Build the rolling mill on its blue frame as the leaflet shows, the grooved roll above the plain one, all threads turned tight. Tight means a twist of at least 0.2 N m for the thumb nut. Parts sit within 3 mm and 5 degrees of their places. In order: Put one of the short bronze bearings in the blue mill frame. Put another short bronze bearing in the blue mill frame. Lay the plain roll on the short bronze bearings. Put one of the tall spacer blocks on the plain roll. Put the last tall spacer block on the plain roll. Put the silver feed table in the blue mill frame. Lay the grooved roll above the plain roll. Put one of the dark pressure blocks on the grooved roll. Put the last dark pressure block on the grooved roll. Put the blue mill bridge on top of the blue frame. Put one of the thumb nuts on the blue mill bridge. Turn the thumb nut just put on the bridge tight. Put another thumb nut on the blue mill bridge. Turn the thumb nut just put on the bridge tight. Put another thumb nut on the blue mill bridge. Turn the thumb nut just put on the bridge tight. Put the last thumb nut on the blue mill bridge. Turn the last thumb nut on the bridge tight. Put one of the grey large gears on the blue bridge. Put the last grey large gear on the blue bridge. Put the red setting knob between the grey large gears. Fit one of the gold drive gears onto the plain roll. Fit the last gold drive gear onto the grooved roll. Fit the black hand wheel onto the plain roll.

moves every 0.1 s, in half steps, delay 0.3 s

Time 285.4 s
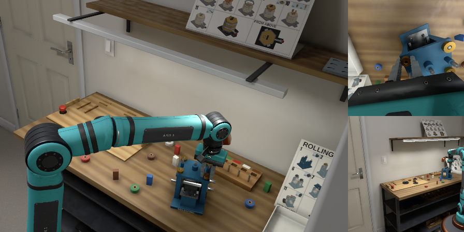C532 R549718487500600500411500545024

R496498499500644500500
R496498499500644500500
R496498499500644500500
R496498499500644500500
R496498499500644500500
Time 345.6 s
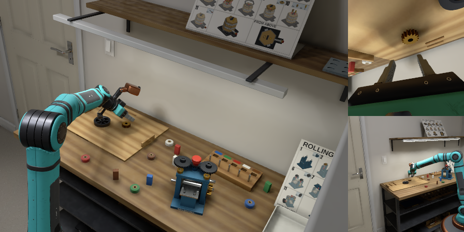C532 R460738614559569541442501582058

hold
hold
hold
hold
R503498496
R503498494
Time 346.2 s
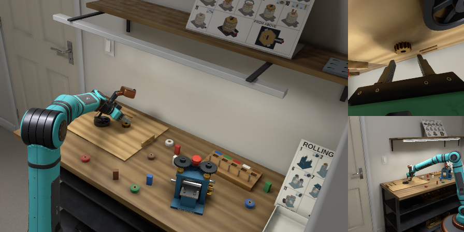C532 R457743617560567544441500581058

hold
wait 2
R502514498500500498500
R502532498
R502542498
R500540498
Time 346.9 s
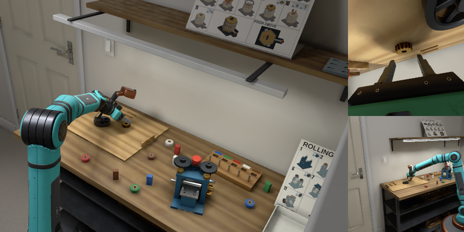C532 R457744616560567544441500581058

R501526496
R500512498500500500460
R501502496500500500460
R500498498500500500460
R500498498500500500490
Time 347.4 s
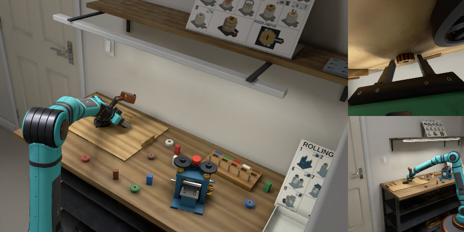C532 R458751616560567544441500581058

R500494498502500500490
R500478498502500500490
R505460495500500502500
R525446479497502510500
R553444459491504519500
R587452434487508530500
R614462416484510540500
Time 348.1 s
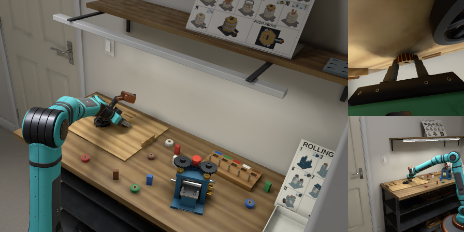C532 R458749616560567544441500581040

R630470404485512546500
R634472401484514550500
R636470399486514553500
R634470401488516553500
R636470401490516553500
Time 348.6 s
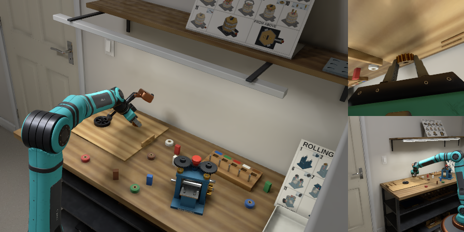C532 R475741604546582534446495584040

R634468401492518553500
R634468399492518553500
R633470396494518552500
R629472392496518552500
R624474385497520550500
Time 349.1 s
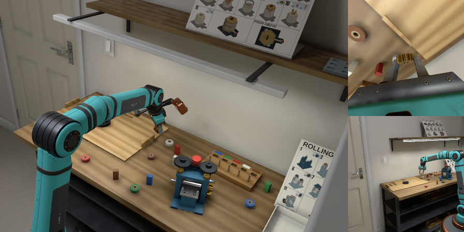C532 R503736585515596523459485590040

R617476378499520550500
R612480371499520548500
R607482366499520546500
R602486361499520544500
R596488359502520543500
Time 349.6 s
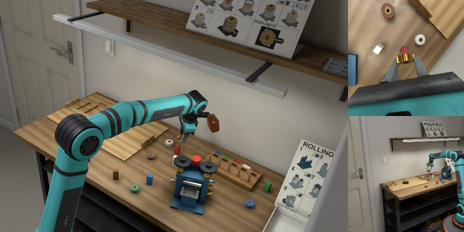C532 R529730563482596521479475595040

R592492354502520541500
R591490354502520541500
R589492351502520541500
R581492348503518537500
R568494344503516533500
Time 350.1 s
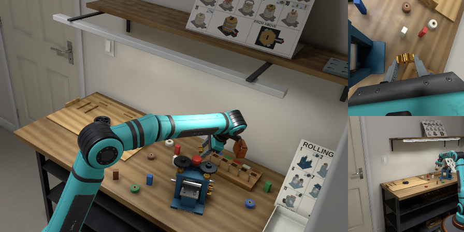C532 R551727535457586527501470595040

R539498348
R512508362500506512500
R492522404
R486534447
R487532480
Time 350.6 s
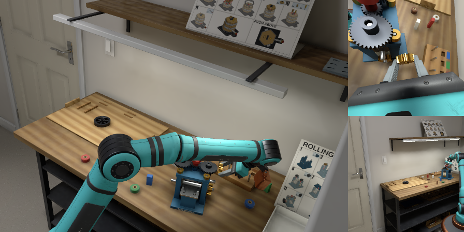C532 R567726505441572536520470593040

hold
hold
hold
hold
hold
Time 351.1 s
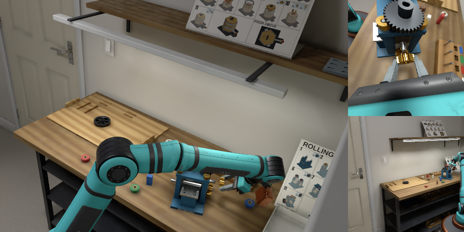C532 R566731493440571536522471593040

hold
hold
R496496501
R495496503
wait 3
R486498502
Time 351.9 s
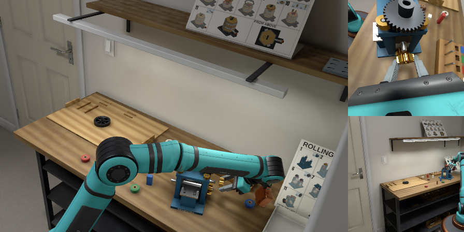C532 R566732493440571536522471593040

R477498505
R471496506
R473496506
R471496506
R469496507
R469496507
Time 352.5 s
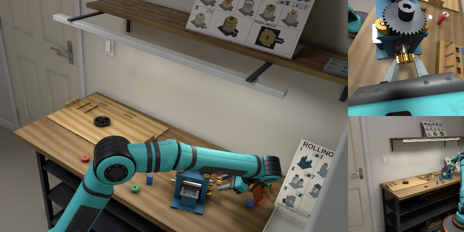C532 R563732494440571536522471593040

R471496506
hold
hold
hold
R496496499
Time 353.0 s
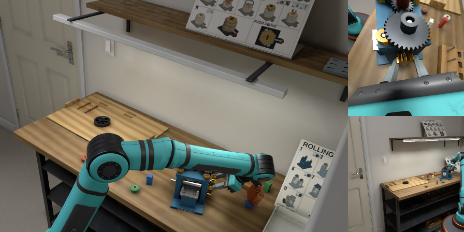C532 R558732495440571536522471593040

hold
hold
R496496499500500500510
hold
hold
R498498500
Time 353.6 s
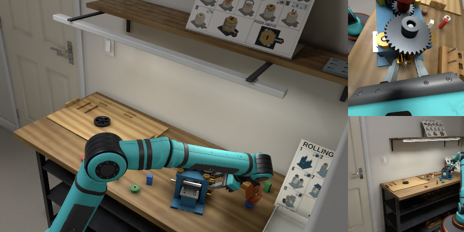C532 R557732495440571536522471593040

R504492499
R517478496
R535458495498502500500
R557434496494504497500
R558414515486510496540
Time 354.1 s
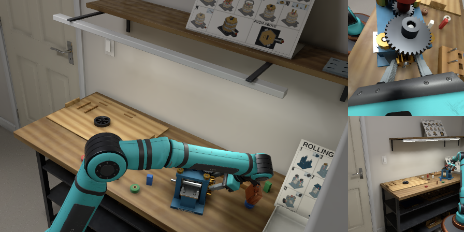C532 R557732495440571536522471593050

R543400549479514495540
R508398584475520494540
R471406613474522496533
R435428622478524497500
R407454622482524497500
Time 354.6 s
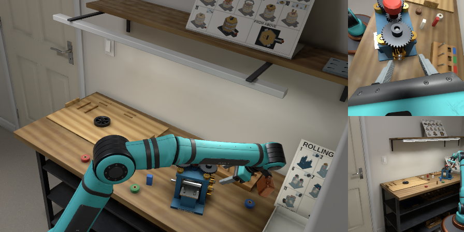C532 R567719497443574534525476594078

R385476618486526498500
R374490615488526498500
R370496612490528501500
R368500610492526501500
R368504610492524501500
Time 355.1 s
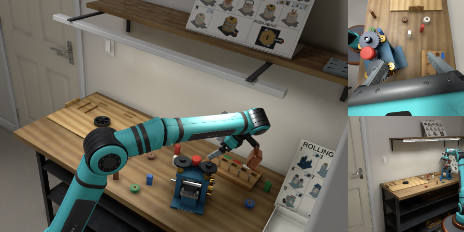C532 R554706520450581531540490591110

R367508608492522499500
R367512608492520499500
R365516605494516499500
R365522603496512499500
R364526601496508499500
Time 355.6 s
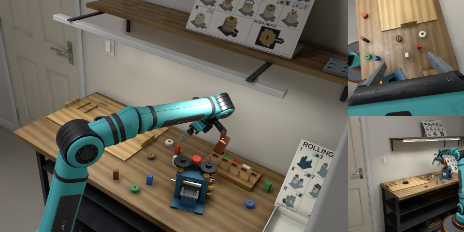C532 R528707543456583533556497583110

R364532599496506499500
R364536597496502497500
R365540595
R365542595498498498500
R365544593498496498500
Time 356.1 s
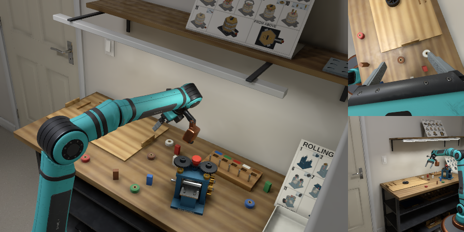C532 R501711564459585533563500578110

R365544595498496498500
R365546593498496498500
R365546593498496498500
R365546593498496498500
R365544595499496496500
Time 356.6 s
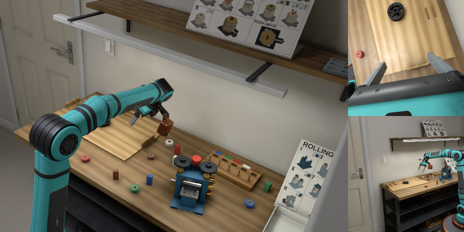C532 R473720583461587530562501579110

R365544595501496496500
R365544595500496498500
R372546588500496498500
R385546580498496498500
R412548560
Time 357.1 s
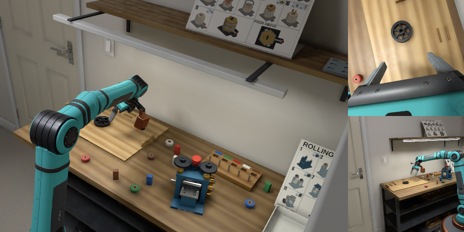C532 R446729602462588528560500580110

R446548536
R475540517
R491524505
hold
R500502498
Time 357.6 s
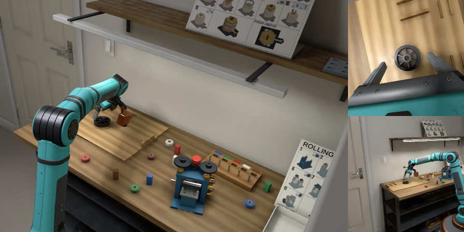C532 R424739617463589526558500581110

hold
hold
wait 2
R503496496
R503496494
hold
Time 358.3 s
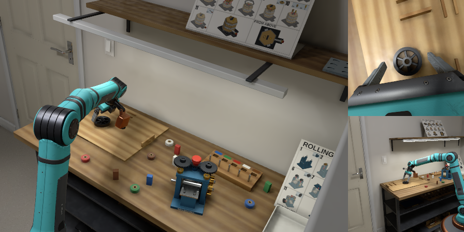C532 R423743618463589526558500581110

hold
hold
R500508498
R500520498
R500534498
R500538498
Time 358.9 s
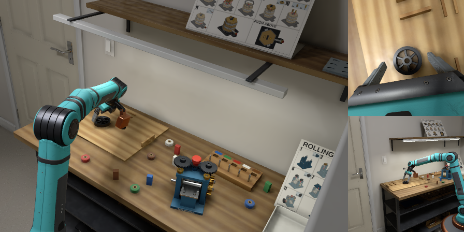C532 R424743618463589526558500581110

R501536496
R501528496
hold
R500504498502500500460
R500500498500500500460
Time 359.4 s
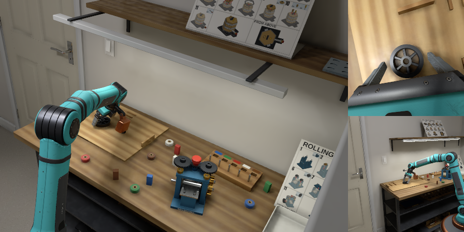C532 R424750618463589526558500581110

R500498498500500500460
R500498498500500500490
R500494498500500500490
R500480498500500500490
R503462494
R516442474497498493500
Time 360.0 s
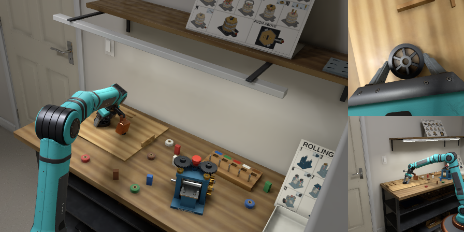C532 R424751618463589526558500581088

R536430449490494484500
R561430414484492473500
R581436389477490464500
R594442368474488460500
R602450359470486455500
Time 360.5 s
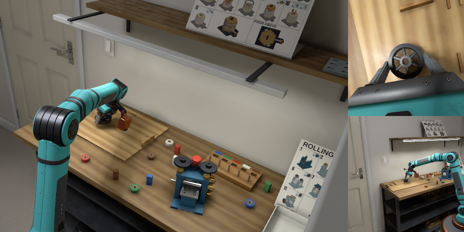C532 R427744613467592523557500582088

R607458354471486453500
R609462352471486449500
R611466351471486449500
R611468351471486447500
R611468353473488448500
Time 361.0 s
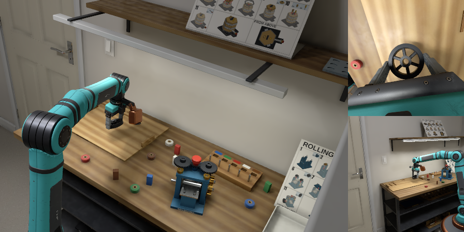C532 R447734587494600504549500587088

R611466353475486448500
R611464353475486448500
R611466353476486446500
R609468354478486444500
R608474356478486444500
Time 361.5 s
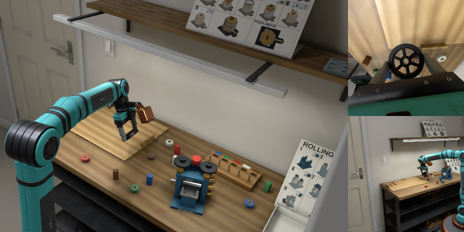C532 R469728558530594487540500592088

R606490358480486444500
R604510360480486446500
R599534367484488447500
R592552374485488449500
R579562392488490456500
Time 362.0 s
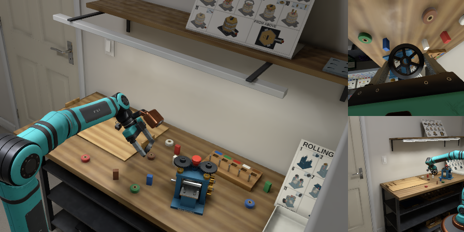C532 R492724530564574479531500595088

R564564412489490466500
R545560442493494479500
R527552468496496487500
R512534486
hold
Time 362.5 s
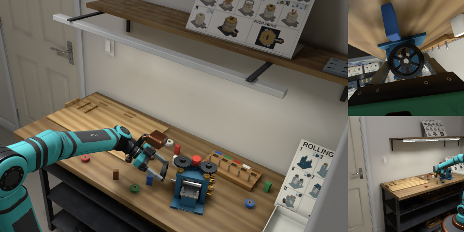C532 R510735507585549479524500597088

R500504498
hold
hold
hold
R498496498
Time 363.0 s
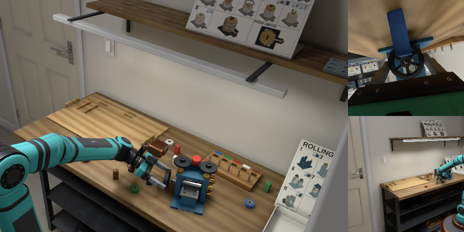C532 R513741505587546480523500597088

hold
R496496497
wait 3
R506496499
R514496498
R525496496
R529496492
R530494490
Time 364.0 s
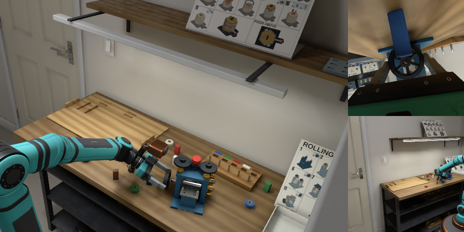C532 R513741505587546480523500597088

R530496490
R519496493
hold
hold
hold
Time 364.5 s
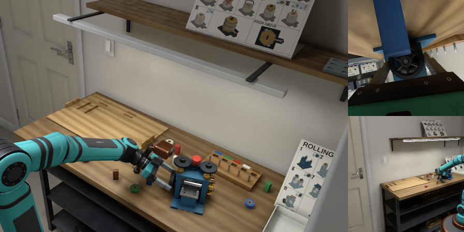C532 R519741503587546480523500597088

R500498498500500500510
hold
hold
hold
R496496499
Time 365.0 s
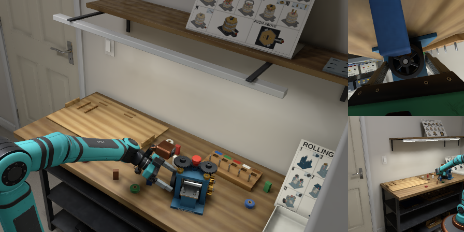C532 R520741503587546480523500597098

R486484502
R471468506
R446444512
R423424517
R408412521
